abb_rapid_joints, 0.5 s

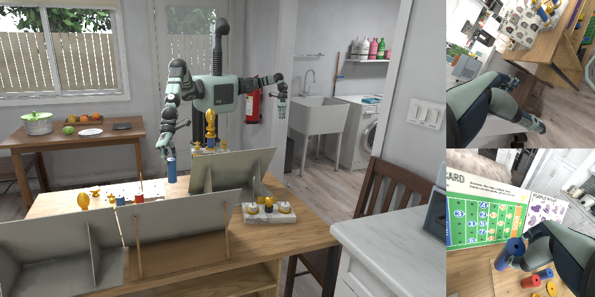R joints 132 29 -21 77 3 -6 32, 582 -558 1058, 31 15 -94, 45 -89 1, 19, tips 13 17 104, 13 59 105, 5 37 53, -8 36 47. L joints 99 132 99 136 72 -27 -118, 218 400 1048, 0 1 -100, -77 64 0, 81, tips 13 10 103, 18 -89 104, 3 -90 105, -11 -90 102. Torso joints 814. Base. Camera 1601 -977 1507, -78 52 -34, 55 84 1
T_ROB_R: MoveAbsJ [131.6,29.0,-21.5,77.3,3.2,-6.3,32.4], vmax, fine, tool0;
T_ROB_R: g_MoveTo 18.9;
T_ROB_R: Set_thumb [12.9,16.5,104.1];
T_ROB_R: Set_index [12.6,58.7,105.0];
T_ROB_R: Set_middle [5.4,37.4,52.6];
T_ROB_R: Set_ring [-8.2,36.0,46.5];
T_ROB_L: MoveAbsJ [98.6,132.1,99.3,135.8,72.3,-26.9,-117.6], vmax, fine, tool0;
T_ROB_L: g_MoveTo 80.6;
T_ROB_L: Set_thumb [12.6,10.3,103.3];
T_ROB_L: Set_index [17.7,-89.0,104.3];
T_ROB_L: Set_middle [3.4,-89.5,105.3];
T_ROB_L: Set_ring [-10.6,-90.1,102.1];
Set_torso [813.5];
Set_base [0.0,0.0,0.0];

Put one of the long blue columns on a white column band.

T_ROB_R: MoveAbsJ [124.5,28.2,-16.1,53.5,-3.9,-25.0,27.2], vmax, fine, tool0;
T_ROB_R: g_MoveTo 3.6;
T_ROB_R: Set_thumb [13.6,32.3,100.9];
T_ROB_R: Set_index [14.7,44.0,101.2];
T_ROB_R: Set_middle [5.4,37.4,52.5];
T_ROB_R: Set_ring [-8.2,36.1,46.4];
T_ROB_L: MoveAbsJ [98.6,132.3,99.3,135.8,72.4,-27.0,-117.7], vmax, fine, tool0;
Set_base [0.0,0.1,0.0];
